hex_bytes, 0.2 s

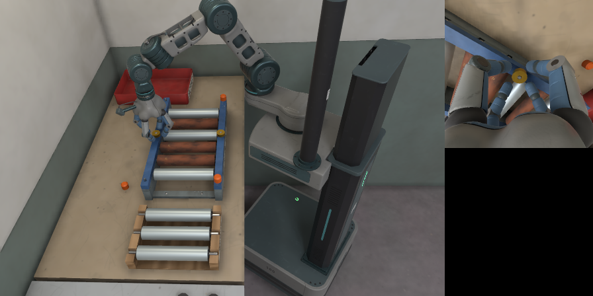R -284 830 924, 0 100 0, 26 0 97, 44, tips 0 -31 157, 32 0 158, 0 31 157, -31 0 158. Base. Camera 933, -4 71 71, 100 5 0

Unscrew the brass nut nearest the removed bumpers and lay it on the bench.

8007FE82E800800800BA1800800800800800800800800800800800800800800800
